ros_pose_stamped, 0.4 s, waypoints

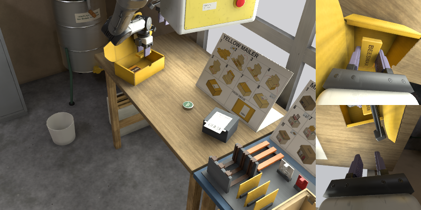R 558 -62 231, -6 12 -99, 90 44 0, 33. L 510 75 93, 0 0 -100, -89 -45 0, 39. Base. Camera -988 568 1059, 71 -27 -65, -35 -93 1
right_pose: {position: {x: 0.5579, y: -0.0617, z: 0.2307}, orientation: {x: -0.528, y: -0.847, z: -0.035, w: 0.058}}
right_gripper: {position: 0.0334}
left_pose: {position: {x: 0.5102, y: 0.0750, z: 0.0934}, orientation: {x: 0.851, y: -0.525, z: -0.001, w: 0.002}}
left_gripper: {position: 0.0388}
base: {forward: 0.0000, left: 0.0000, turn_left: 0.000}

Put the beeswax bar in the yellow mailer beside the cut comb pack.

right_pose: {position: {x: 0.5578, y: -0.0620, z: 0.2308}, orientation: {x: -0.528, y: -0.847, z: -0.035, w: 0.058}}
left_pose: {position: {x: 0.5090, y: 0.0744, z: 0.0324}, orientation: {x: 0.849, y: -0.528, z: 0.000, w: 0.001}}
left_gripper: {position: 0.0289}
base: {forward: 0.0000, left: 0.0001, turn_left: 0.000}
